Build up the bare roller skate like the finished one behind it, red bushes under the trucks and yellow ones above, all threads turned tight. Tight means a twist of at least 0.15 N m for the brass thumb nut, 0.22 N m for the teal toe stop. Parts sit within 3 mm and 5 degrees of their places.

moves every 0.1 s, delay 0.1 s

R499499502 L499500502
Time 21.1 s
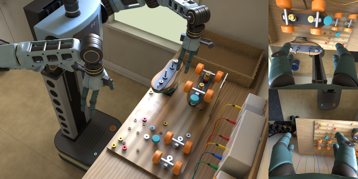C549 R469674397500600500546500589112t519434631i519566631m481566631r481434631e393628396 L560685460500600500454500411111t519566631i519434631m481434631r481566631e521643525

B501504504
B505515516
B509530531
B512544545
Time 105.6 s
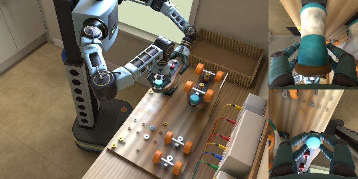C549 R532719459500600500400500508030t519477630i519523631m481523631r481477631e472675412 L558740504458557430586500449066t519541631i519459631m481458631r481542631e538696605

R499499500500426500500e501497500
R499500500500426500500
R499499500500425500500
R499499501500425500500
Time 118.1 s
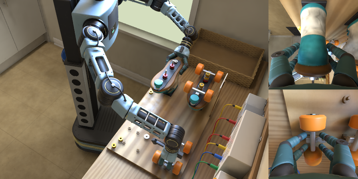C549 R542767380500600500551500586031t519476631i519523631m481523631r481477631e477688415 L558740504458557430586500449066t519541631i519459631m481458631r481542631e538696605

Rt500505500i500496500m500494500r500506500
Rt500506500i500494500m500494500r500506500
Rt500506500i500494500m500494500r500506500
Rt500506500i500495500m500494500r500506500
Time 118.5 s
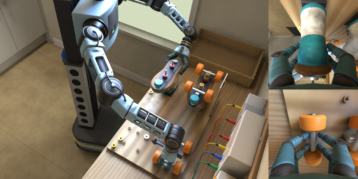C549 R542767380500600500551500586021t519482631i519519631m481517631r481483631e477688415 L558740504458557430586500449066t519541631i519459631m481458631r481542631e538696605

Rt500506500i500494500m500494500r500506500
Rt500506500i500494500m500499500r500501500
Rt500505497i500492497m500491496r500509496
Rt500514493i500478489m500476488r500524488
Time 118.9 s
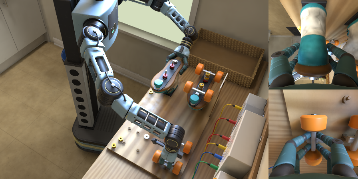C549 R542766380500600500551500586011t519488632i519514632m481514632r481487632e477688415 L558740504458557430586500449066t519541631i519459631m481458631r481542631e538696605

Rt500523486i500466478m500464477r500535477
Rt500525485i500464475m500462474r500538474
hold
hold
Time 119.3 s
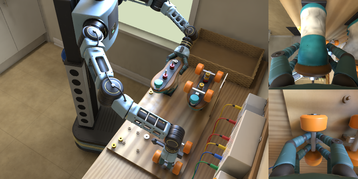C549 R542767380500600500551500586007t519489630i519513631m481512631r481488631e477688415 L558740504458557430586500449066t519541631i519459631m481458631r481542631e538696605

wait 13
Rt499523487i500464475
hold
hold
hold
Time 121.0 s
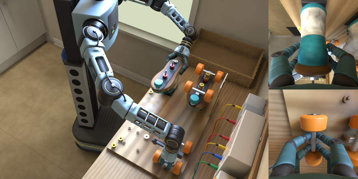C549 R542767380500600500551500586007t518489630i519512631m481512631r481489631e477688415 L558740504458557430586500449066t519541631i519459631m481458631r481542631e538696605

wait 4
R499494502
R499487502500499500500
R499470503500495500500
R500453507500490500500
R501439516500481500500
